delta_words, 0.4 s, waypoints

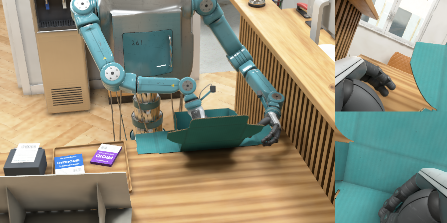R 151 1097 1603, 44 89 13, -8 19 -98, 0, tips 15 45 123, 22 50 125, 4 42 120. L 317 1058 1545, -75 34 -57, -54 18 82, 60, tips 15 -9 124, 21 -84 125, 4 -84 125. Base. Camera 1913, -1 52 85, 100 1 0

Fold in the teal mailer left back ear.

R left 2 down 12 away 1 tipaway 0t504527485i496480489m500498499 L left 41 up 9 away 18 tipnear 3 ccw 1 tipleft 1 open 1t501500501i500499500m500500500 B500500500
